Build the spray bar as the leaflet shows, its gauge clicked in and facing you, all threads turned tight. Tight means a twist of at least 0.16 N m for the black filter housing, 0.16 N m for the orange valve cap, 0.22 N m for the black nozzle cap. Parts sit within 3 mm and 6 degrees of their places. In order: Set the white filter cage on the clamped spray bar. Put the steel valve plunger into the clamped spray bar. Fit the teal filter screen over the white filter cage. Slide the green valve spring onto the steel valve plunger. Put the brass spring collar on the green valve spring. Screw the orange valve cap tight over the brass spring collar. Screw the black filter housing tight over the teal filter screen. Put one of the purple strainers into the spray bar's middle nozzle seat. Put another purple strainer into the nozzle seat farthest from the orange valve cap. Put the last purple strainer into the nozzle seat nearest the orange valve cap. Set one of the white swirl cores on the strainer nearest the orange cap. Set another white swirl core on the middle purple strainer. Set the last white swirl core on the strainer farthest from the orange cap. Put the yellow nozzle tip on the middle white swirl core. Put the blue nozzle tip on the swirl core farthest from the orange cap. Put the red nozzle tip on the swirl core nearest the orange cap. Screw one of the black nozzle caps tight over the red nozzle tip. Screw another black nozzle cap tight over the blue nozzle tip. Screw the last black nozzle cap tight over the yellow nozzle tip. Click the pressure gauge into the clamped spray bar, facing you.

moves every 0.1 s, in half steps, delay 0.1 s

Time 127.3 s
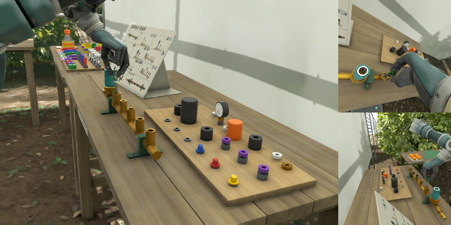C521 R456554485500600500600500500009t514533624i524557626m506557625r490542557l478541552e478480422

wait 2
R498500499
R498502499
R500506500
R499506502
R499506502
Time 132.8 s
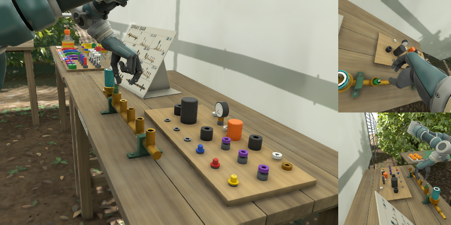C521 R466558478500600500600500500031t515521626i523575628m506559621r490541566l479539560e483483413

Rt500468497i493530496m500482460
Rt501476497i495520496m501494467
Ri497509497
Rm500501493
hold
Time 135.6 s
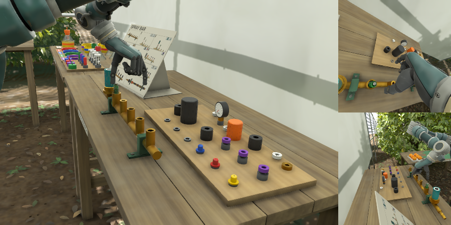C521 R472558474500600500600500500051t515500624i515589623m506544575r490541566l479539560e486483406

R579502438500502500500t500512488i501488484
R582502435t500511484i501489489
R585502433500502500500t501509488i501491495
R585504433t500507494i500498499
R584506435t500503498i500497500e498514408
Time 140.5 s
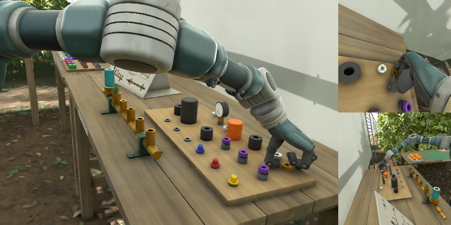C521 R571590401500600500600500493020t517523606i517571607m506544574r490541566l479539560e488510351

R496496500500500500500
hold
hold
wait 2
Rt500501500i500498500
Rt500505500i500495500
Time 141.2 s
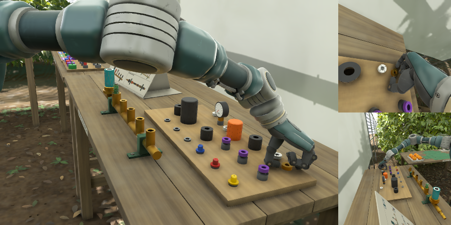C521 R571589401500600500600500493020t517523606i517571608m506544574r490541566l479539560e488510350

hold
Ri500495500
Ri500495500
Rt501501500i501495500
Rt500502500i500499500
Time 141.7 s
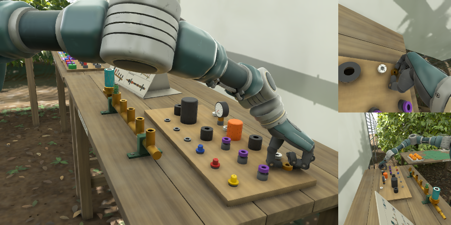C521 R571589401500600500600500493011t517527606i518564608m506544574r490541566l479539560e488510350

Rt500500499i500499499r500500499
Rt500502498i501497498m500500497r500500497l501500498
Ri501496498
Rt500504499i500495498m500500497r500500497l501500497
Ri500495499m500500497r500500497
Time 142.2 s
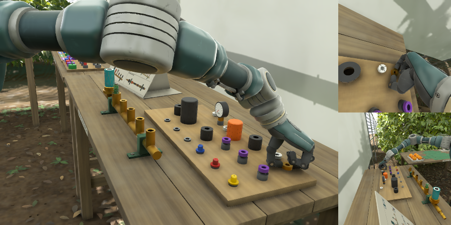C521 R571590401500600500600500493010t517529605i518563607m506544571r490541563l479539557e488510350

Rm500500497r500500497l501500497
Rm500500497r500500497
Rm500500497r500500497l500500498
Rm500500497l500500498
R497492501m500500497r500501497l500501498
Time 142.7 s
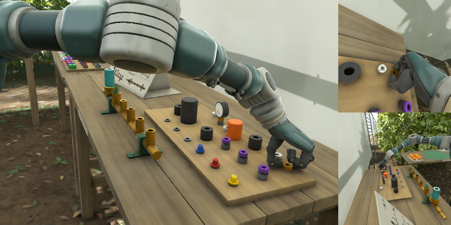C521 R571589401500600500600500493009t517529606i518564608m506544566r490540559l479539554e488510350

R495484502
R489468507m500501498l500501499
R477452515
R458442531500498500500i501494497r499501499l500501499
R435440548
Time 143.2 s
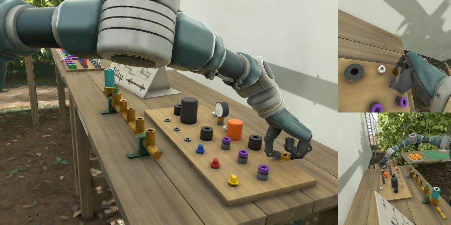C521 R565579406500600500600500494010t518530606i518564608m506545563r490542557l479541552e487507348

R420446560
R415454562
R414464564500498500500e499480504
R413468566e502478511
R412470565e506478519
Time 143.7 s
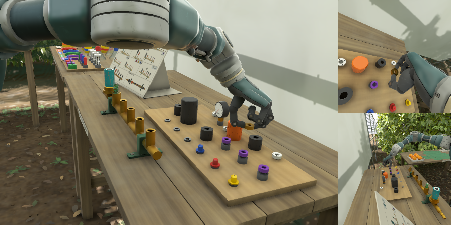C521 R546570420501600500600499495010t518530606i518564608m506545563r490542556l478541551e485501347

R411472567499498502500e508480524
R411474567e510476531
R409478566
R411478567500498500500
R411480567
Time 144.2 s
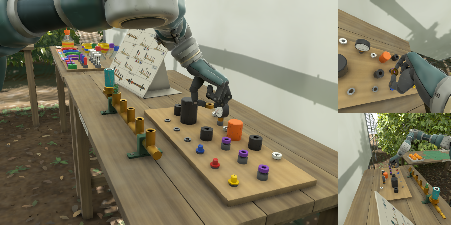C521 R523563437501600500600499496010t518530606i518564608m506545563r490542556l478541551e488495356

R411482567
R409482566
R409486566499498502500e510478576
R409486566e506474581
R410486569500498500500
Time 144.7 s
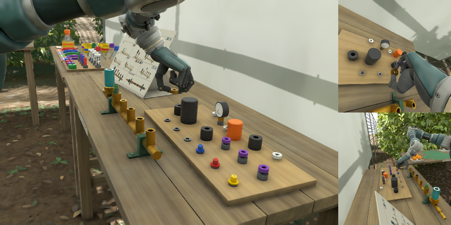C521 R499559453500600500600500497010t518530606i518564608m506545563r490542556l478541551e491489375

R410488569500498500500
R410490569
R409492566500498500500
R409494566
R409498566500498500500
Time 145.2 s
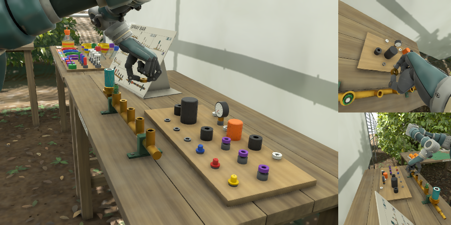C521 R476557470500600500600500499010t518530606i518564608m506545563r490542556l478541551e488486401

R413500566e473496596
R420506560e468498591
R437512549500498500500
R453518534
R474518518
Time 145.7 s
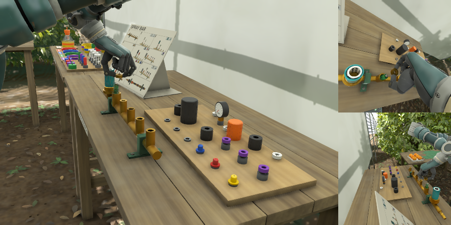C521 R458560484500600500600500500010t518530606i518564608m506545563r490542556l478541551e481486422

R489514507
R497508501
R498504499
hold
hold
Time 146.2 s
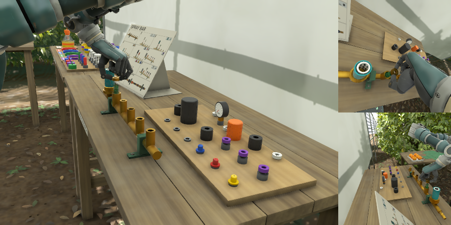C521 R456562484500600500600500500010t518530606i518564608m506545563r490542556l478541551e480487424

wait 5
R498500499
hold
hold
hold
R497502501
R497506501
R497508501
R497510501
R497510501
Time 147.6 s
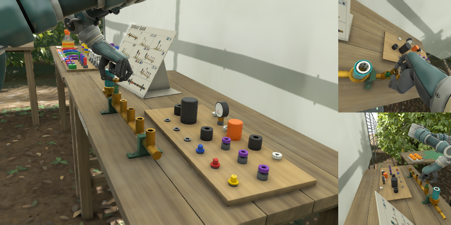C521 R457563484500600500600500500010t518530606i518564608m506545563r490542556l478541551e480488424

R497510501
R498508499
R498508499
R498508499
hold
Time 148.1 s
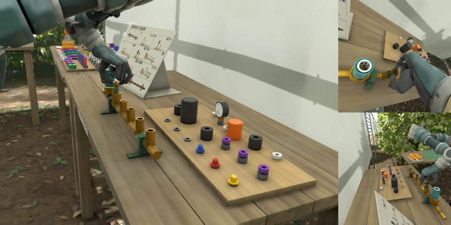C521 R457566485500600500600500500010t518530606i518564608m506545563r490542556l478541551e481489425

R497498501
hold
hold
hold
R496500499
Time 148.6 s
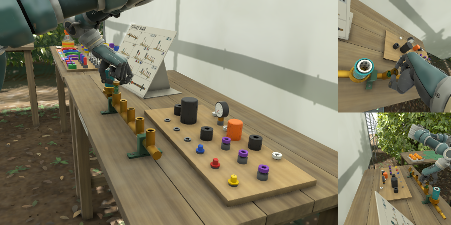C521 R457566485500600500600500500010t518530606i518564608m506545563r490542556l478541551e481489425

hold
hold
Rt498502499m500500499r500501499l500501500
Rt499501499i501496498
Rt500501500i500499500m500500501r499500500l500499500
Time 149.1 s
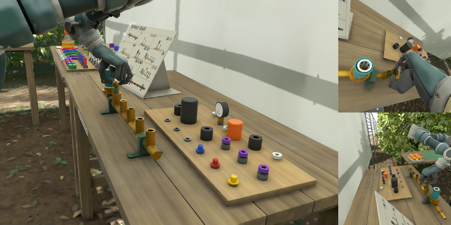C521 R456566484500600500600500500010t517530606i518564608m506545563r490542556l478542551e481489425

R498498499t501499500i500501500m500500501r500499500l500499500
Ri500501500
R497498501t500498500i500502500
R497496501t500497500i500502500
R497492501t499494500i499506500m500499502r500499502l501500501
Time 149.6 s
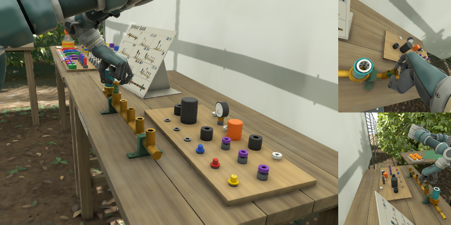C521 R457565484500600500600500500013t518528606i518566608m506545563r490542556l478541551e481489424

R498478499m500499505r500499506l501500503
R506464496m500500506r500500504l501499503
R526460486m500500506r500500503l501499506
R545466476m500500505r500500502l500499504
R546478474m500500504r500500502l500499504
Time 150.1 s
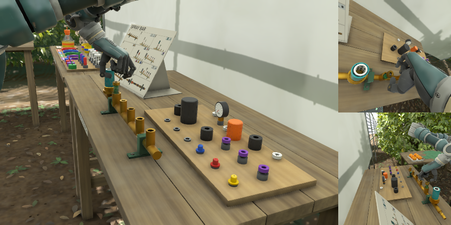C521 R460558483500600500600500500020t517522606i517572608m506544571r490541561l479540556e482485417

R533490480r500500502l500500502
R514496490r500500502
R503498499r500500502
Rr500500502
hold
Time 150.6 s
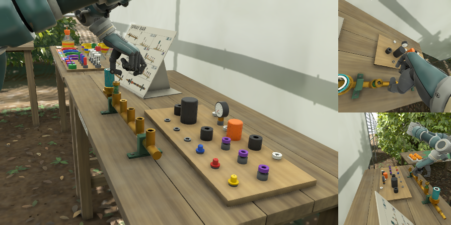C521 R467556479500600500600500500021t517522606i517572608m506544574r490541565l478539559e484484413

hold
Rt500498505i500504506m500500506
Rt501488514i501515515m499505525
Rt501476516i505527515m499529544
Rt499472510i506526508m499553541
Rt498480503i506513502m501554523
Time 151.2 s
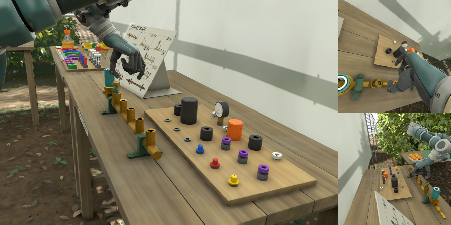C521 R467556479500600500600500500072t517499624i521600625m504572620r490541566l479539559e484484413

Ri503506499m502534505
Rt499495499m501514499
Rm501504499
hold
hold
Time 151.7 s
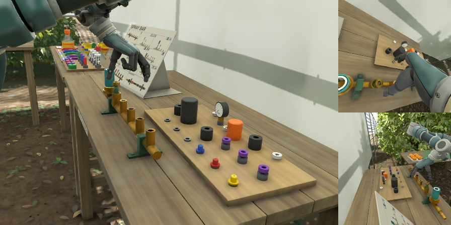C521 R467556479500600500600500500096t515487623i524606624m507606625r490541566l479539559e484484413

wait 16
R515500493500496500500t500507501i500495501m500497500
R537500482500494500500t500512501i500489501m500491500
R561500467500494500500t499516501i500485501m500487501
R579498459500494500500t499514500i500488500m500487500
R592498453500494500500t500506500i500490500m500488500
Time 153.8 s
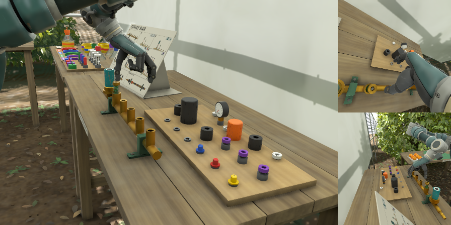C521 R476556475500600500600500504076t515502624i523592626m507595625r490541566l479539559e488485401

R597498451500494500500t500506500i500496500m500495500
R597500451500494500500i500497500m500495500
R597502451500494500500t500506500m500499500
R599502452500494500500t500501500m500498500
R600504450501494498500
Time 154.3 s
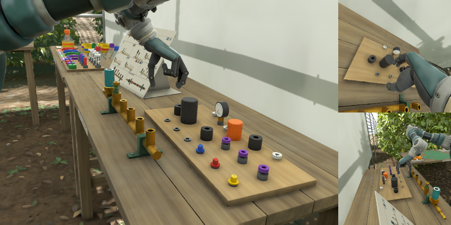C521 R503556463499600500600501510059t515511624i523585625m506585625r490541566l479539559e491490378

R600506450501494498500m500499500e497520435
R597510451500494500500e495518445
R597512453500494500500e496520454
R597518453501492498500e497524463
R595528452501492498500
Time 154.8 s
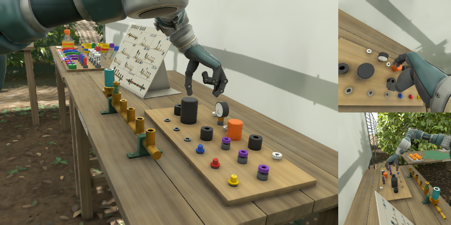C521 R529559450499600500599501515059t515510624i523584625m506584625r490541566l479539559e490495364

R587538456501494498500
R564546466500494500500
R537546482501494498500
R513536494
R501522498
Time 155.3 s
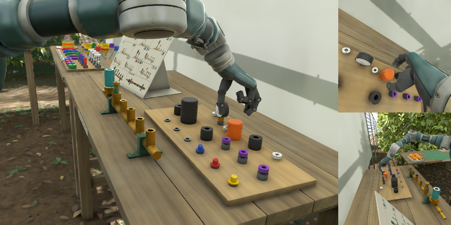C521 R547570442500600500598500521059t515510624i523584625m506584625r490541566l479539559e491502361

R497508501
R497502501500500500500
hold
hold
hold
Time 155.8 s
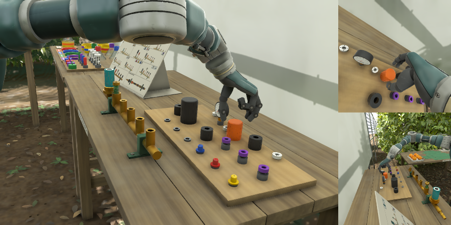C521 R548572442500600500598500521059t515510624i523584625m506584625r490541566l479539559e491502361

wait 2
R496506500t500505500i500495500m500495500
R496512500
R496518500t500505500i500495500m500495500
R497518501t500504500i500495500m500495500
R497516501t500504500i500495500m500495500
R497512501t500504500i500495500m500495500
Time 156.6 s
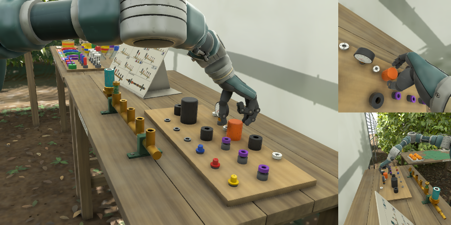C521 R547576442500600500598500521044t515517624i523576625m506576625r490541566l479539559e492504362

R497510501t500504500i500495500m500495500
Rt500504500i500495500m500495500
Rt500504500i500495500m500495500
Rt500499500i500495500m500501500
Rt500504499i500499499m500499499
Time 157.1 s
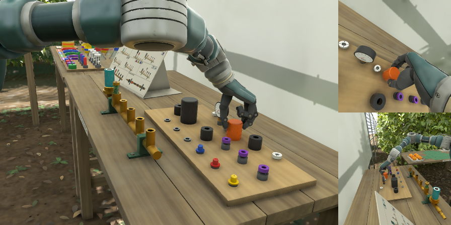C521 R547577442500600500598500521036t515519624i523570626m506571626r490541566l479539559e492505362

Rt501510499i500497499m500496499r500500498l500500498
Rt501514498i499496499m500494499r500500497
Rt501510498m500495499r500500497l501500497
R496486500500494500500t501510498i499494499m500494498r500500497
R493470502500486500500r500500497l501501498
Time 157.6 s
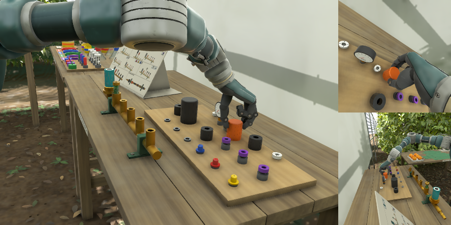C521 R547577442500600500598500522034t515521624i523570625m506571625r490540563l479539557e492504362

R479450509500476500500t500511498r500500497l501501498
R461438519500470500500i500494499r500500497l500500498
R439432533500466500500l500500498e489470483
R419436540500466500500t501512498m499493498r500501497l500500498e490470488
R408444547500464500500l500501498e492476493
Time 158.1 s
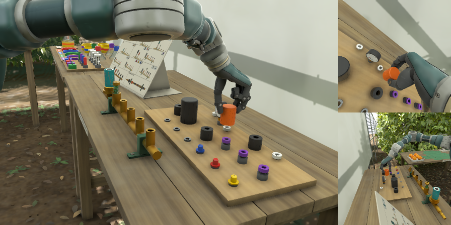C521 R538564446500600500590500544034t515521624i524570625m507571625r490540559l479540553e489498357

R403452549500466500500t501514497i499493498e494480498
R400458550499466502500m500492498r499501499l500501499e496476505
R398462550499466502500
R398466551502466501500t502515497m500493498r500502499
R398470551502466501500
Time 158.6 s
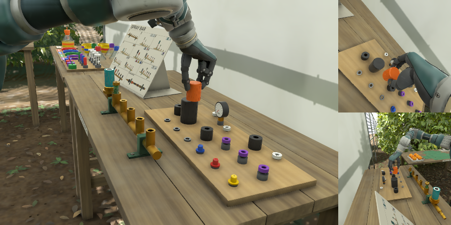C521 R510551460500600500570500572034t515521624i524569625m506570625r490542556l478542551e488492359

R396474551499464502500
R396476551499464502500
R395480553500466500500e504478540
R395482553500466500500e504476546
R395486553502466501500e503482555
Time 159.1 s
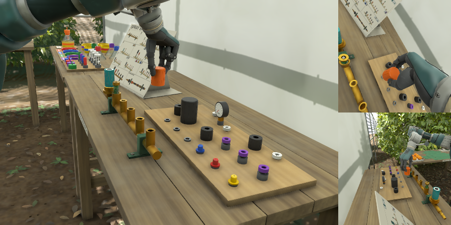C521 R486546471500600500547500588034t516521624i524569625m506570625r490543556l478542551e489487369

R396490551501466503500e502484556
R401496548500466500500
R409502545500466500500
R429512535500466500500
R452518525502468501500
